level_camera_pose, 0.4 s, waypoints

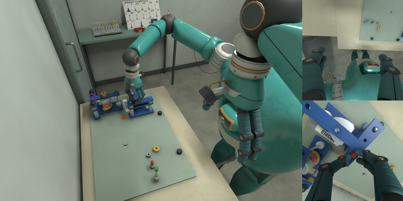R -96 581 670, 0 100 0, 87 0 -49, 8, tips 0 -11 145, 12 12 145, -12 16 146. L 155 302 248, 0 100 0, -30 0 95, 126, tips 0 75 145, 12 -74 147, -12 -74 147. Base. Camera 707, -2 66 75, 100 2 0
R476645417500600500587500451008t500500500i500500500m500500500 L539575312500600500470500595126t500500500i500500500m500500500 B500500500

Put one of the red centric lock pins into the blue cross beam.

R476645417500600500587500450014t500495500i500503500
